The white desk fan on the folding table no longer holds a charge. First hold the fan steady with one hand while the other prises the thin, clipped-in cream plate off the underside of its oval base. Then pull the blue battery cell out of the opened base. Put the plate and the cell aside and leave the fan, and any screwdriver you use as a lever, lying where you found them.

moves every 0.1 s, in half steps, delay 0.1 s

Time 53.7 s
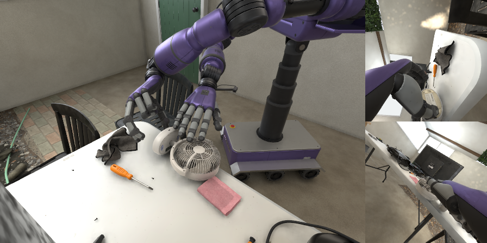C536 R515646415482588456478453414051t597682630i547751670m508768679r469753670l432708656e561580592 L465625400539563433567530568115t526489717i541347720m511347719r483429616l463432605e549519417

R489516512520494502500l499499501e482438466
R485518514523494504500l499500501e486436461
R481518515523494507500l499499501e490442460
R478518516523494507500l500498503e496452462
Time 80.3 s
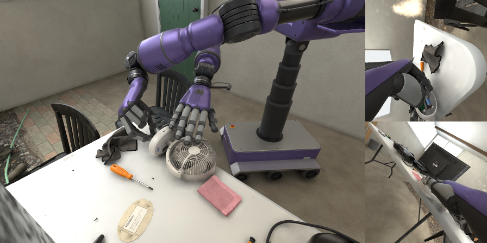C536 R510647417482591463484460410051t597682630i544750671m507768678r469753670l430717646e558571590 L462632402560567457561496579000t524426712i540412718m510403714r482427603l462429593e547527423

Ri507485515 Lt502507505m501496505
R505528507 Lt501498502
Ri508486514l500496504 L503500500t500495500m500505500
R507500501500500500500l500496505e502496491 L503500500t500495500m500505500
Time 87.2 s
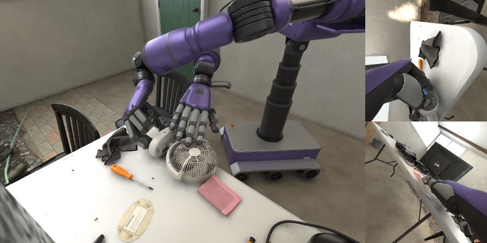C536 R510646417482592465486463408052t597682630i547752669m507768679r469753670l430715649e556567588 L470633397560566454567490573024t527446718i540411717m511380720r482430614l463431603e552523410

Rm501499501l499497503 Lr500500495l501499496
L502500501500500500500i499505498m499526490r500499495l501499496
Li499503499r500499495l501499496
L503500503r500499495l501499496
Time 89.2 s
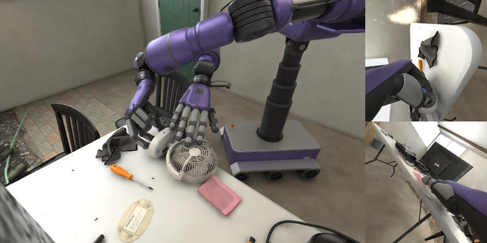C536 R510646417482592465485463408051t597682630i547751670m507768679r469753670l430714650e557567588 L470633397558565452569490571015t528439717i538420713m510375721r483425599l461426589e552523410

Rl501499502 L488498511
L488498511
Rl501499501 L491498508
Ri503490511m501500500l501499501
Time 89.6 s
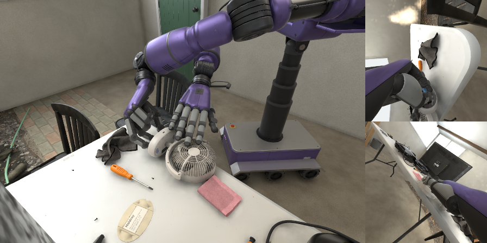C536 R510646417482592465485462409051t597682630i546750670m508768679r469753670l430714650e557567588 L469633398558565452569491571015t528439717i538420713m510375721r483425599l461426589e552523411

hold
Rl501499501 Lt502467487i500502499m500526490r499498498l500500499
Lt501473490i500499500m500522492r499498496l500499497
Lt500480493i501496501m500519493
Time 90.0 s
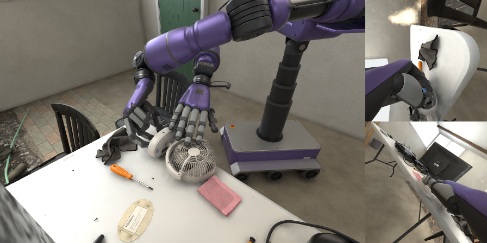C536 R510646417482592465485462409051t597682630i547751670m508768678r469753670l430715649e557567588 L468633399558566452570491571016t529439717i538419714m511375721r482424597l461426588e551523412

Rm500500501 L503498500t499485495i501494502m500517494r500499498
L503498500r500499500l501501501
Rm499500500l501499502 Lr500500501
Rm499501499
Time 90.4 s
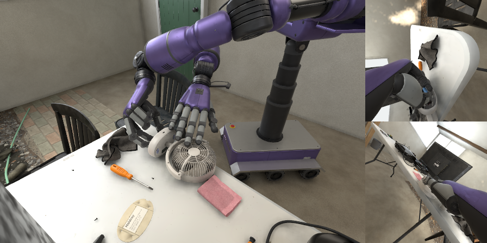C536 R510646417483592465485462409052t597682630i546751669m508769679r469753670l430715649e557567588 L468632399558566452570491571019t529439717i539413715m512375721r482424596l461426587e551522412

hold
Ri503489511m500499500
Rl501499501 L497498503t499488496i500499501m499515495r499500501l501500501
L491498508t499490497i501497501m499514495
L483496514t499492498i501497502m499513496
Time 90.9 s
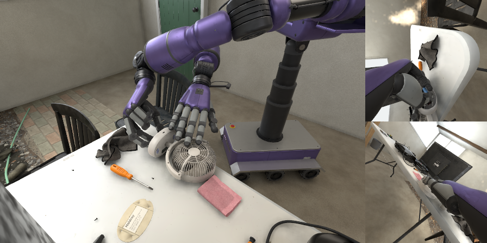C536 R510647417482592465485462409051t597682630i547751669m507768678r469753670l430715649e557567588 L468632399558566452570491571020t529440717i539412716m512375721r482424597l461426588e551523412

L477496517
R505516507516500500500 L478492516503502505500t499490497
R506510508508500499500l501498502 L485488511511504515500t499488496i500501499m500512496
R508504507503502500500i503490511 L493484505517506523500t499486496i499502499
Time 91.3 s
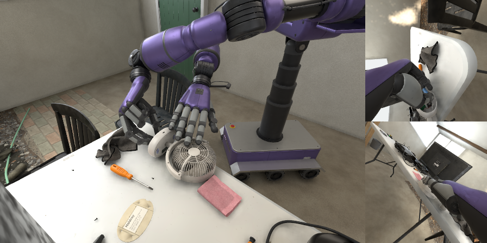C536 R510647417482592464484461409051t597682630i548750670m507768678r469753670l431715649e557569589 L462631403557568453570490571022t528442717i540409718m511377721r482424597l461426589e550522415

R510498504500502500500 L497484503520506526500t500485496m500513496
R509482505502502501500i500494506l499501499e497492497 L500488503520504523500t500484495i500502499m499514495e525488453
R506456511i499496504 L505494504520502523500
R511436521i498501499l499501499 L506496505520502523500
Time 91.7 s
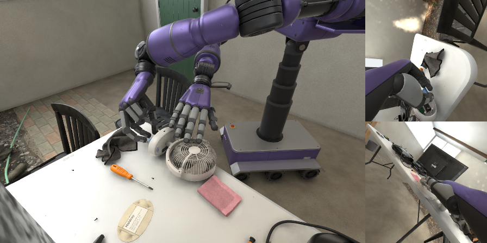C536 R510643417481590461483458411047t597682630i550742679m507768678r469753670l431714650e556571593 L460630405541582460575495566021t529441717i540412716m511376721r482424597l461426589e558516399

R521434531504498498500i498508492 L509496505521502521500t499485496m500514496
R526448544504500495500i498509491 L510498504520502520500
R528468556504500493500 L510500504520504520500
R532478560505500491500i499502497 L509502505518504519500
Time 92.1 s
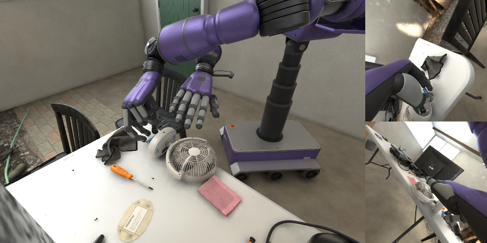C536 R511632423481591462482459411050t597682630i547749672m507768678r469753670l430715649e552570600 L460630407527591470577498564020t529441717i540413716m511376721r482424597l461426589e566515388

R535482563507498492500i500500499e474484554 L509502502515502516500
R535480563508498491500e475478550 L507506501514500512500
R531480565508500491500e476478551 L506514500509500508500
R533480563508500488500 L503516500505500504500
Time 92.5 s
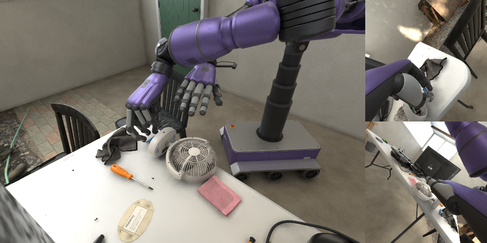C536 R518626438484592464478461411051t597682630i547751669m507768678r469753670l430715649e548572617 L460632408514597480579501562020t529440717i540413716m511376721r482424597l461426589e576517377

R534482564509498489500 L504514501503500503500
R533482563509498489500 L503506500t499489497i500498501m499513496
R533480563509498489500 L503500500502500501500t499491497i500497501m499512496
R526484549 Lt498496499i501495502m500509497
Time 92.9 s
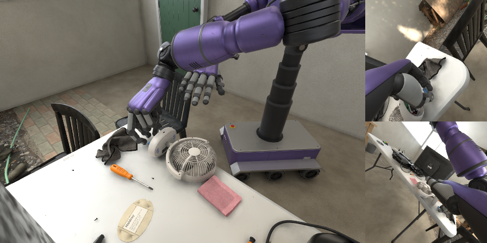C536 R524621452488593466475464410051t597682630i547751669m507768678r469753670l430715649e545571630 L460635408512598482579501562021t529441717i540411717m511376721r482424597l461426589e576518377

R513494525507498495500 L503498500
R509502505 Le480504520
Lt499494498
hold
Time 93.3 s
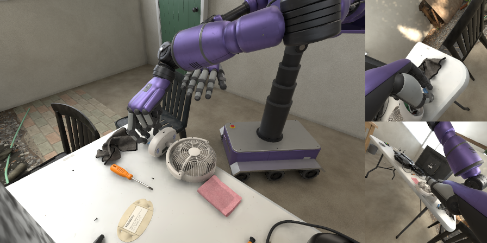C536 R526620457491594468475467409051t597682630i547751669m507768678r469753670l430715649e544570632 L460635408512598482579501562024t527443718i541407718m511378720r482424597l461426589e576517377

R502498501501500498500
hold
Ll501501501
R504498501 L503500500t499500499i500492501m500505498r500501503l501502503
